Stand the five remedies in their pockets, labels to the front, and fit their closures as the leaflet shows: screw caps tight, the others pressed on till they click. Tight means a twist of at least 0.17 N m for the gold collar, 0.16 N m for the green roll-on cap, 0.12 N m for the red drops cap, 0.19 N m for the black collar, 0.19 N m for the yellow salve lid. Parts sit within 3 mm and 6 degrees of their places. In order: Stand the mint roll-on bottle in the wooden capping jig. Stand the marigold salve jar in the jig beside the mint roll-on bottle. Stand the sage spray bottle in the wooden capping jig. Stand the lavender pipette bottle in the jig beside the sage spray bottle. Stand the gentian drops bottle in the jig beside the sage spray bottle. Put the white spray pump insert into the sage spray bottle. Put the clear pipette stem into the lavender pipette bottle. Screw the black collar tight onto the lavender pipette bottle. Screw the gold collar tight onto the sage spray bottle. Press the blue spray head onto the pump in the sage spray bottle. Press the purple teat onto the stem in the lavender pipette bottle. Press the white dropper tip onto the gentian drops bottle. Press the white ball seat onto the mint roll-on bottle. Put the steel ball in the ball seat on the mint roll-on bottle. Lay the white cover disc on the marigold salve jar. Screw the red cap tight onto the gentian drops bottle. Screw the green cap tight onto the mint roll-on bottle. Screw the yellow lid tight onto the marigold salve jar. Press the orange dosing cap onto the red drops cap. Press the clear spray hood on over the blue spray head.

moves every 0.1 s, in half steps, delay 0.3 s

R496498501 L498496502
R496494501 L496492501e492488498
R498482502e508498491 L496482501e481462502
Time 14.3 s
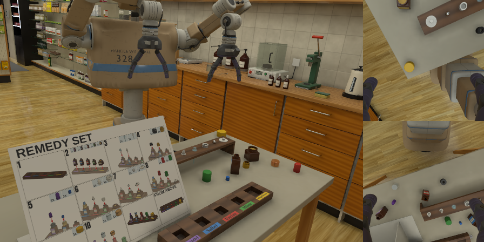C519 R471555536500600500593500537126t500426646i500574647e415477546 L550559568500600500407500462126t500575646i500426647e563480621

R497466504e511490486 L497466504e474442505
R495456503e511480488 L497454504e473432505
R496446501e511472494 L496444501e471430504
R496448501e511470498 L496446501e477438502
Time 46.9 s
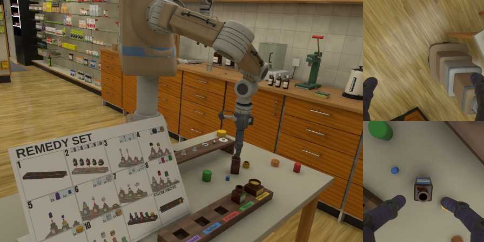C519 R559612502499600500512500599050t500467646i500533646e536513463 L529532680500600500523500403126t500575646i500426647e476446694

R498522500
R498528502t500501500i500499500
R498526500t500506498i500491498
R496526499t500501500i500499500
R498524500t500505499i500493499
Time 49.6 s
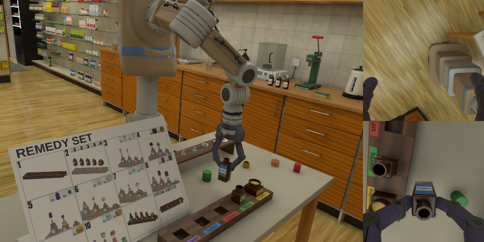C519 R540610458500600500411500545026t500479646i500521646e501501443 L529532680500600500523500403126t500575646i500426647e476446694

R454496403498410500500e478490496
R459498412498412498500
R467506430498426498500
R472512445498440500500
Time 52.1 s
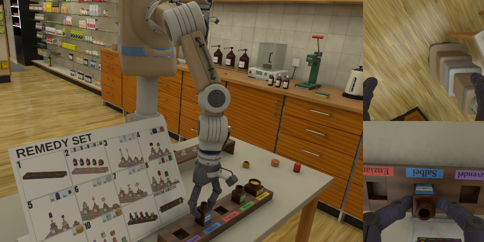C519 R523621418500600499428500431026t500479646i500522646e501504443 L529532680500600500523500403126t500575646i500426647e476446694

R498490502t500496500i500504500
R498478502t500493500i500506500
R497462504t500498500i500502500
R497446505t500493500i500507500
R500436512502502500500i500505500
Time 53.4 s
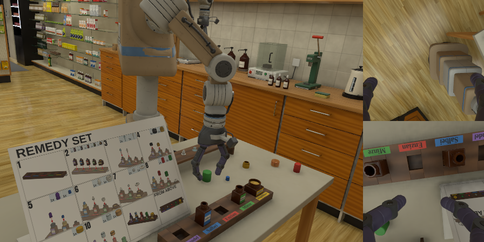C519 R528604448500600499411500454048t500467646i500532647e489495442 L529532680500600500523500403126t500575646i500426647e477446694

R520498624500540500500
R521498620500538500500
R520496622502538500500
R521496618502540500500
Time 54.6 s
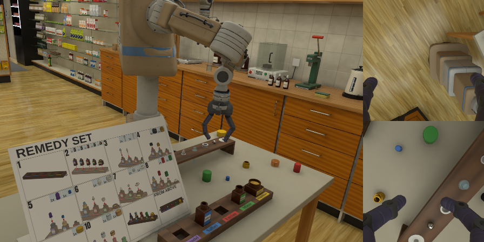C519 R540604511500600499404501529048t500467646i500532647e536514464 L529532680500600500523500403126t500575646i500426647e476446694

hold
hold
R498498500
hold
B493501495
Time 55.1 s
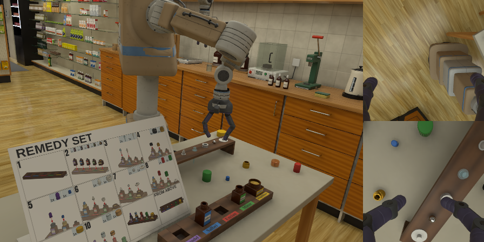C519 R540604513500600499405500533048t500467646i500532647e538513465 L529532680500600500523500403126t500575646i500426647e476445694

B480502487
B467504478
B457506470
B447507463
B441508459
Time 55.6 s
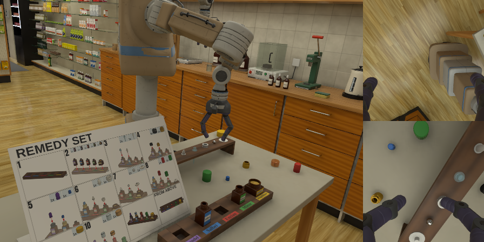C519 R531604509500600499407500536048t500467646i500532647e525513462 L526533677500600500520500402126t500575646i500426647e472445693

B440508458
B439508458
B445507463
B453506468
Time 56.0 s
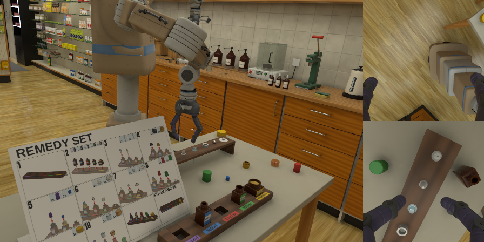C519 R500604501500600499411500545048t500467646i500532647e486513453 L513532668500600500510500400126t500575646i500426647e461445689

B463505474
B476503483
hold
hold
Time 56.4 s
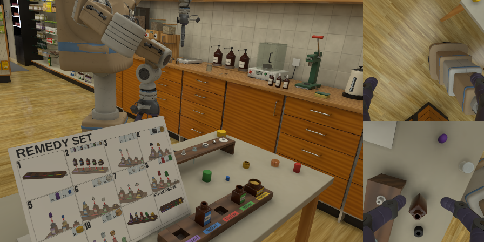C519 R469604496500600499416501555048t500467646i500532647e453513450 L499532661500600500499500400126t500575646i500426647e452446687

hold
R492502488500520500500
R477504473500542498500
R466508454500564498500
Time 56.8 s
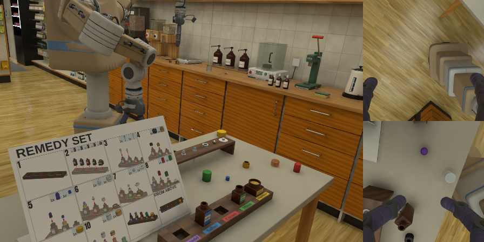C519 R464604495500600499417500556048t500467646i500532647e449513450 L498532659500600500497500400126t500575646i500426647e450446687

R463510440502580500500
R461512431502590500500
R459510429500592500500
R457504428500590500500
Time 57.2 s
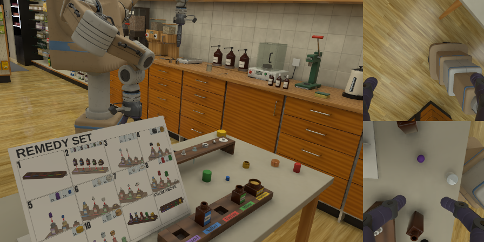C519 R460606488500600499443501582048t500467646i500532647e438512444 L497532660500600500497500400126t500575646i500426647e450445687

R459502431500588500500
R464506438500586500500
R469512451500576500500
R480516469500548500500
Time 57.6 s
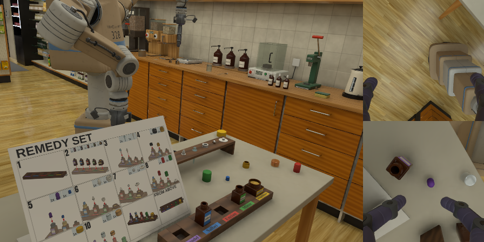C519 R451608472500600500508500600048t500467646i500532647e420507439 L498532659500600500497500400126t500575646i500426647e450445687

R489516484500522498500
R496510497500506498500
R498502502
hold
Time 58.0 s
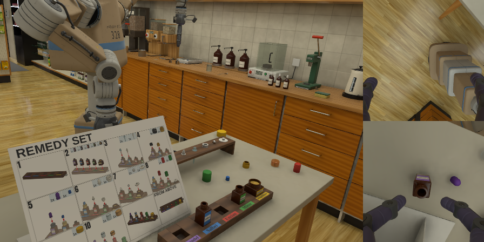C519 R446612462500600501553500585048t500467646i500532647e414504438 L497532659500600500497500400126t500575646i500426647e450445687

hold
hold
hold
R497496504
hold
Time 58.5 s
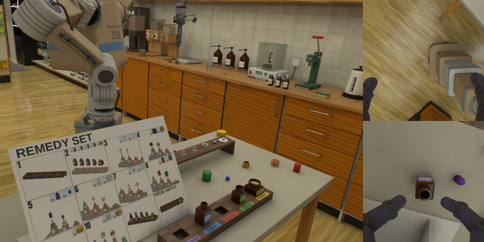C519 R446613462500600501553499585048t500467646i500532647e414504438 L497532659500600500497500400126t500575646i500426647e450445687

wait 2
R495514505498504500500t500502500i500497500
R493532507t500509498i500487497
R495538505t500503499i500495499
R497536504500502500500t500509498i500487497
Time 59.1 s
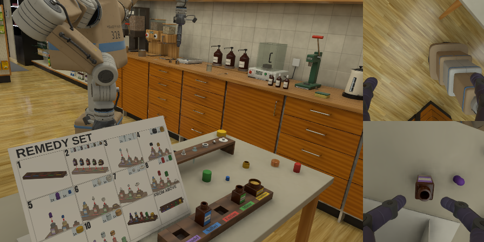C519 R446613463500600500553500585048t500467646i500532647e415505438 L497532659500600500497500400126t500575646i500426647e450445687

R498526502t500503501i500498501
R498514502
Rt500501500i500498500
Rt500508497i500486495
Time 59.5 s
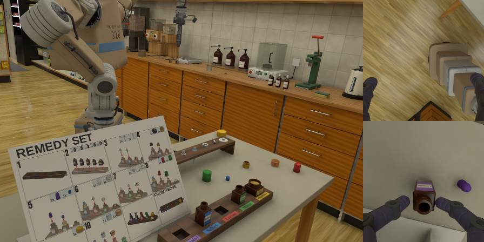C519 R445622463500600500555500583030t500475645i500522645e419509439 L498532659500600500497500400126t500575646i500426647e450445687

Rt500516494i500476490
Rt500517494i500476490
Rt500518494i500475490
R500492502
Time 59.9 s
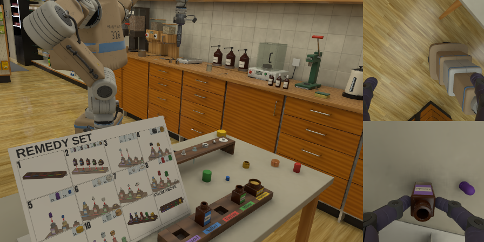C519 R445623463500600500555500583027t500476645i500520645e419510439 L497532659500600500497500400126t500575646i500426647e450445687

R500482502
R501468504500498500500
R510448510500492500500
R523432519500488500500
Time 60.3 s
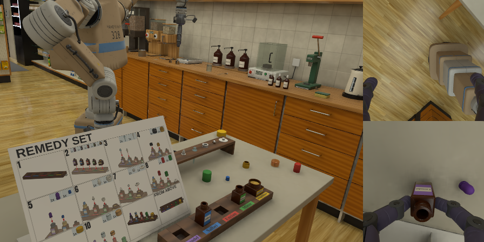C519 R445621463500600500555500583026t500477645i500520645e419509439 L497532659500600500497500400126t500575646i500426647e450445687

R542424533500482500500
R561422549500476500500
R573430562500474502500e583506513
R578446569498474502500
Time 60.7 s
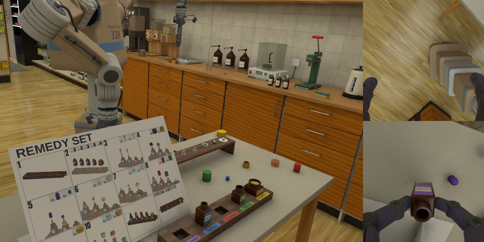C519 R451609467500600500548499588026t500477645i500520645e418506439 L497532659500600500497500400126t500575646i500426647e450445687

R585454576498474500500
R586466579500474500500e621492549
R588474569500474502500e615474556
R590482551500476500500e600458559
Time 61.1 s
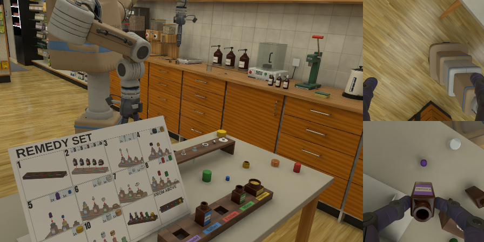C519 R468597481500600500530500595026t500477645i500520645e437507443 L498532659500600500497500400126t500575646i500426647e450445687

R585488521500476500500e566466548
R579492492500474498500e541480531
R560496473500474498500
R548496467500476498500
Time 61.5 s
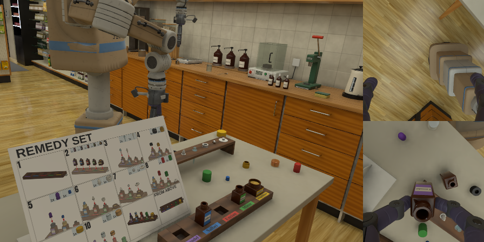C519 R488593492499600500511500599026t500477645i500520645e458500455 L498532660500600500497500400126t500575646i500426647e450445687

R530498471500484498500
R516498481498490498500
R506496491
hold
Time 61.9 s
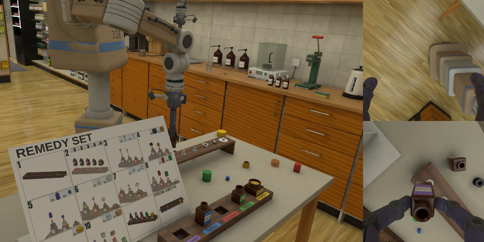C519 R499593486499600501495499600026t500477645i500520645e461499457 L497532659500600500497500400126t500575646i500426647e450445687

hold
hold
hold
hold
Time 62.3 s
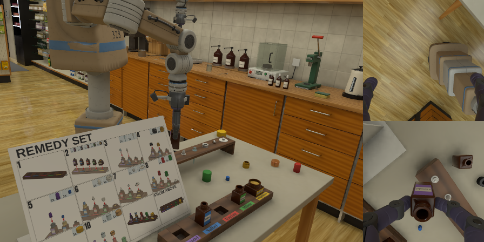C519 R500593485500600500493500600026t500477645i500520645e461499457 L497532660500600500497500400126t500575646i500426647e450445687

R496498499
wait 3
B498498502
B496492510
B493483522
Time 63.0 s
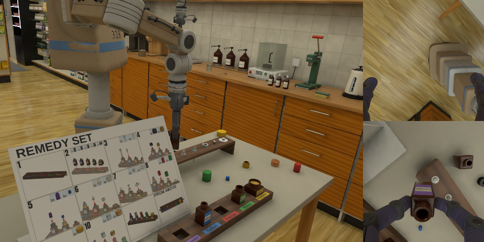C519 R500593484500600500493500600026t500477645i500520645e461499457 L497532660500600500497500400126t500575646i500426647e450445687

B490474533
B487466542
B485459551
B483454558
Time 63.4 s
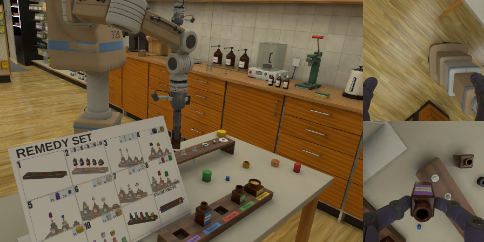C519 R502593484500600499488501599026t500477645i500520645e465499453 L492533659500600500502500400126t500575646i500426647e440445683

B483451562
B482448565
B482448564
B483451561
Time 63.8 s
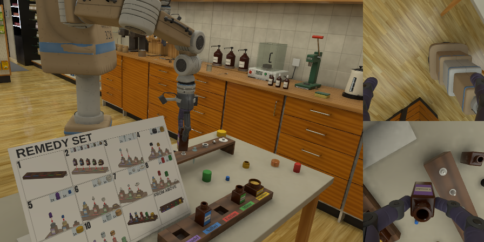C519 R510593481500600500470501595026t500477645i500520645e479499445 L468532651500600500520500402126t500575646i500426647e416445667

B483454558
B485460550
B488468540
B491475531
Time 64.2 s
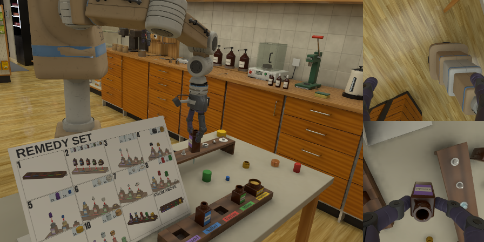C519 R519593480500600500455500589026t500477645i500520645e496499440 L449532641500600500536500407126t500575646i500426647e393445646

B494484520
R498496502 B497493509
hold
hold
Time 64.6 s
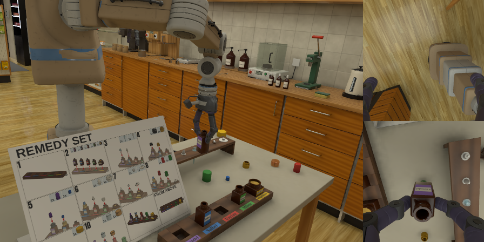C519 R525593480500600500445500584026t500477645i500520645e505499438 L438532632500600500546500411126t500575646i500426647e382445633

hold
hold
R500498482500490500500
R504500462500480500500
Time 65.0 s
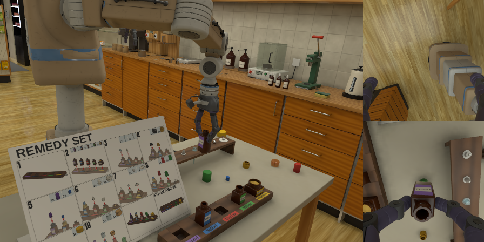C519 R525593481500600500444501583026t500477645i500520645e505499437 L437532632500600500547500412126t500575646i500426647e382445632

R508504440500464500500
R513508417500448500500
R513510395500438500500
R510508380500434500500
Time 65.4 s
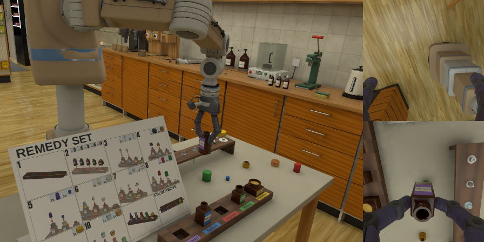C519 R526594475500600500436500577026t500477645i500520645e503499432 L437532632500600500547500412126t500575646i500426647e382445632

R495508374500434500500
R477508373498434498500
R457506381498434498500
R442504384498432500500
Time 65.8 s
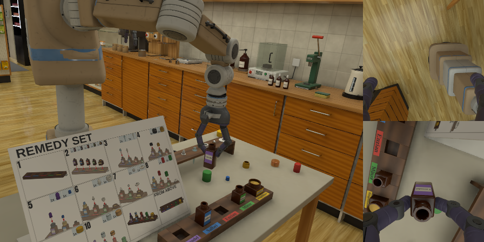C519 R529596451500600500408499540026t500477645i500520645e494500416 L437532632500600500547500412126t500575646i500426647e382445632

R437500387498434500500
R438504394500434500500
R445522409500434500500
R456540426498434500500
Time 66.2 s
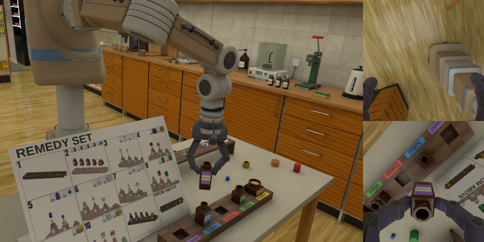C519 R519598425500600500400500491026t500477645i500520645e476502400 L437532631500600500547500412126t500575646i500426647e382445632

R471552451498442500500
R483554472498454500500
R492540490498474500500
R493528496500488498500
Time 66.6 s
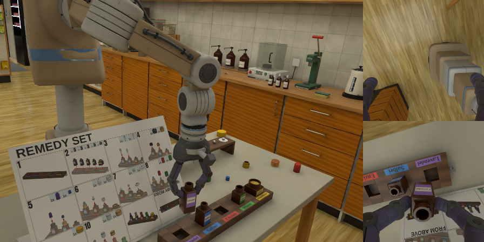C519 R509607405499600501419500441026t500477645i500520645e467503395 L437532632500600500547500412126t500575646i500426647e382445632

R494512499500496498500
hold
L496498501
hold
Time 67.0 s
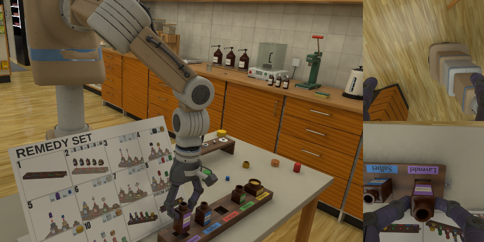C519 R508614404499600500427500432026t500477645i500520645e470504396 L437532632500600500547500412126t500575646i500426647e382445632

hold
hold
R499496504
R501496506
hold
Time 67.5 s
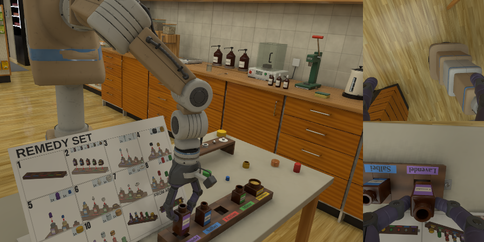C519 R508614404500600500427500431026t500477645i500520645e470504396 L437532632500600500547500412126t500575646i500426647e382445632

hold
hold
R496500497
R496506497500498498500
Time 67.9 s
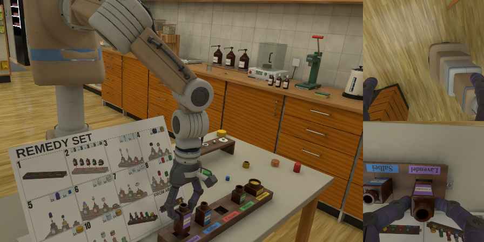C519 R508614404500600500427500431026t500477645i500520645e471504397 L437532632500600500547500412126t500575646i500426647e382445632

R496514499
R496518499
R498516500
R498512500
R498510502
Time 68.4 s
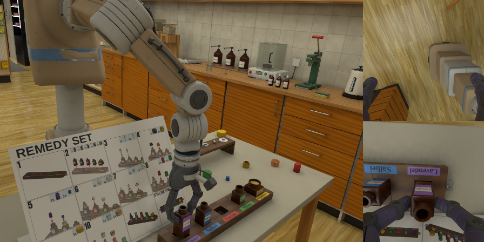C519 R508618404500600500428501431026t500477645i500520645e473504398 L437532632500600500547500412126t500575646i500426647e382445632

R498508502
R498504502
hold
hold
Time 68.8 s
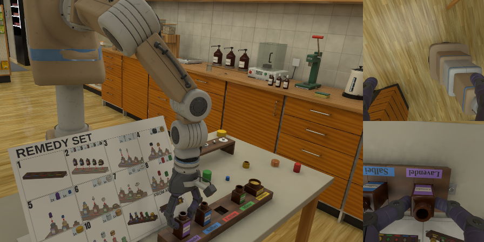C519 R508621404500600500428500431026t500477645i500520645e475505399 L437532632500600500547500412126t500575646i500426647e382445632

Rt500513495i500481493
R496494499t500505499i500493498
R496492501t500499500i500501500
R498488502t500497500i500503500
R498476502t500495500i500504500
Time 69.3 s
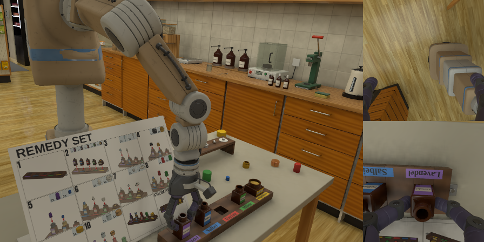C519 R508621404500600500428501431028t500477645i500521646e475505399 L437532632500600500547500412126t500575646i500426647e382445632

R498462502t500500499i500500499
R499442504t500495500i500507500
R502426513500502500500t500495501i500507501
R512420539500504500500i500507501
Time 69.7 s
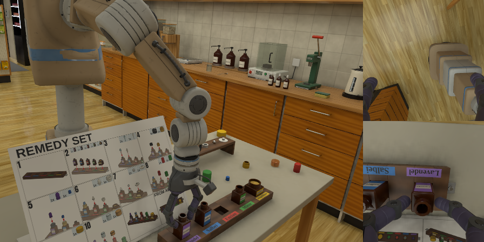C519 R508616404501600500428501431034t500473645i500524645e472504397 L437532632500600500547500412126t500575646i500426647e382445632

R525426570500506502500t500497501i500504501
R536444595500510502500i500503500
R543462613500514502500t500499500i500502500
R543478621500516502500
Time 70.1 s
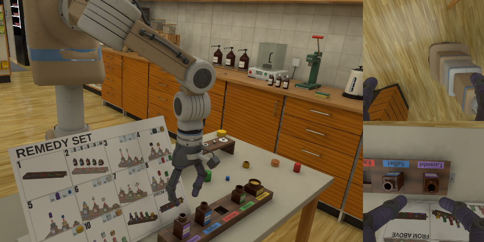C519 R512599415501600500425501433046t500468646i500531646e468502395 L437532632500600500547500412126t500575646i500426647e382445632

R539490618500516502500
R535496621502516500500
R522496623502518500500
R496496622500518500500
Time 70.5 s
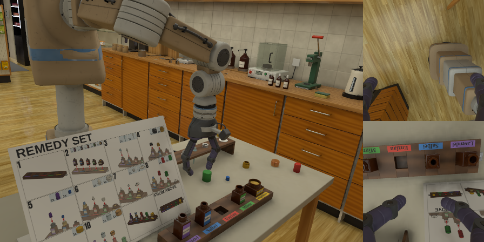C519 R521596437500600500419500442049t500467646i500532646e485501407 L437532632500600500547500412126t500575646i500426647e382445632

R466496618500516500500
R437496608502516500500
R417498598502518500500
R410498594502518500500e533504570
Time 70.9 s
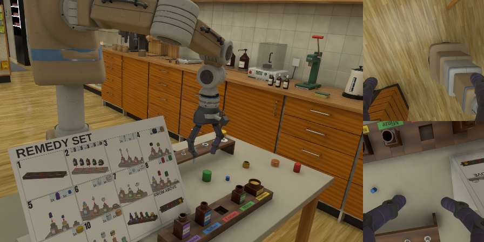C519 R520596466500600499411500454049t500467646i500532646e498502422 L437532632500600500547500412126t500575646i500426647e382445632

R408500594500518500500e537494589
R412506592500518500500e534502607
R419516590502518502500e523518611
R430532586502518502500e512532611
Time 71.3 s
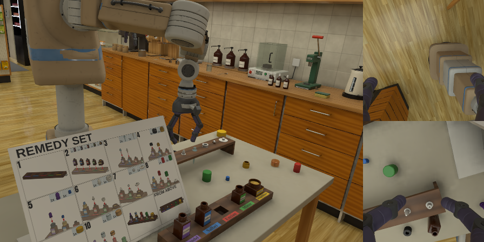C519 R503596484501600500407501464049t500467646i500532646e505503437 L437532632500600500547500412126t500575646i500426647e382445632

R448542577502516502500
R466546558500512500500
R480546537500510500500
R491538516
